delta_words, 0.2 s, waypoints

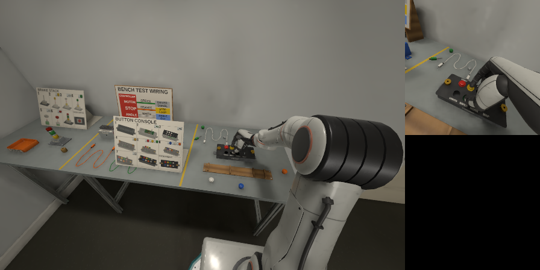R 196 647 623, -33 94 12, 9 -9 99, 16, tips 21 39 177, 22 90 178, 9 62 105, -14 57 94, -31 55 85. Base. Head 8 41. Camera 1579, 0 66 76, 100 0 0

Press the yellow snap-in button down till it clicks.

R left 3 up 4 near 2 tipnear 2 open 13t500495500i497516502m500499499r500500500l500500500 B500500500 E499500
